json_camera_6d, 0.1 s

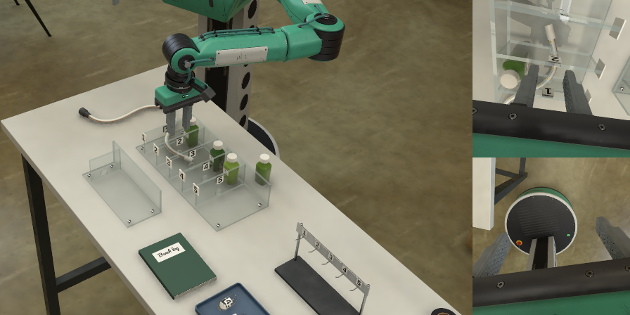R -387 -457 2038, -7 76 64, -88 -35 32, 110. L -140 -74 1771, -7 77 64, -79 34 -50, 32. Base. Camera 1183, 7 -76 -64
{"right": {"position": [-0.387, -0.457, 2.038], "rotation": [-0.469, 0.545, -0.694, -0.880, -0.349, 0.321], "gripper": 0.110}, "left": {"position": [-0.140, -0.074, 1.771], "rotation": [0.604, 0.543, -0.583, -0.794, 0.342, -0.503], "gripper": 0.032}, "base": [0.000, 0.000, 0.000]}

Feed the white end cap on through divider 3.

{"right": {"position": [-0.387, -0.457, 2.037], "rotation": [-0.470, 0.545, -0.695, -0.880, -0.349, 0.321], "gripper": 0.110}, "left": {"position": [-0.126, -0.062, 1.762], "rotation": [0.604, 0.543, -0.584, -0.794, 0.348, -0.498], "gripper": 0.033}, "base": [0.000, 0.000, 0.000]}
